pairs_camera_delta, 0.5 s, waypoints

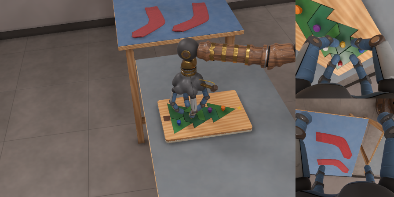R 438 -730 2133, 8 77 63, -53 57 -63, 195, tips 0 -110 179, 109 0 179, 0 109 179, -109 0 179. L 170 42 1633, 9 78 62, 17 60 -78, 48, tips 0 34 179, 33 0 178, 0 -33 178, -33 0 178. Base. Camera 1145, -8 -77 -63

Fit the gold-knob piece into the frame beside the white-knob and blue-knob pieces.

R: position x=-1 y=+0 z=-1 rotation rx=+0.1 ry=+0.0 rz=+0.0 | L: position x=-87 y=-1 z=-83 rotation rx=+0.5 ry=+0.1 rz=-0.2 grip=+23 thumb thumb_x=+0 thumb_y=+11 thumb_z=+0 index index_x=+11 index_y=+0 index_z=+1 middle middle_x=+0 middle_y=-12 middle_z=+1 ring ring_x=-11 ring_y=+0 ring_z=+1 | base forward=+0 left=+0 turn_left=+0.0
